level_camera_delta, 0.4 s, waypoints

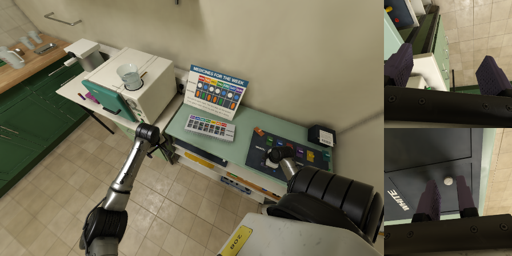R 451 790 211, 0 100 0, -42 0 -91, 26. L -180 637 245, 0 100 0, -74 0 -67, 94. Base. Camera 1714, 0 87 50, 100 0 0

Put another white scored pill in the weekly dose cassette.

R499522501500500500500 L500500500
